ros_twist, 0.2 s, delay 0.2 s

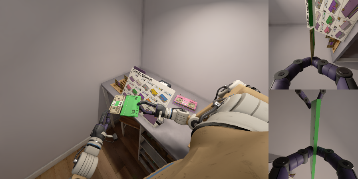R 363 -335 225, 84 54 4, 1 -9 100, 0, tips 0 -5 144, 0 9 146. L 429 -174 227, 66 -75 -3, -5 -1 -100, 0, tips 0 4 145, 0 -8 145. Base. Head -40 39. Camera 79 -59 670, 59 -50 -63, -65 -76 0

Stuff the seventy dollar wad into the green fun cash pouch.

right_twist: {linear: {x: 0.027, y: 0.027, z: 0.017}, angular: {x: 0.00, y: 0.00, z: 0.00}}
right_gripper: {position: 0.000}
right_thumb: {thumb_x: 0.000, thumb_y: 0.000, thumb_z: 0.000}
right_index: {index_x: 0.000, index_y: 0.000, index_z: 0.000}
left_twist: {linear: {x: 0.000, y: 0.000, z: 0.000}, angular: {x: 0.00, y: 0.00, z: 0.00}}
left_gripper: {position: 0.000}
left_thumb: {thumb_x: 0.000, thumb_y: 0.000, thumb_z: 0.000}
left_index: {index_x: 0.000, index_y: 0.000, index_z: 0.000}
cmd_vel: {linear: {x: 0.000, y: 0.000}, angular: {z: 0.00}}
head: {pan: 0.00, tilt: 0.00}
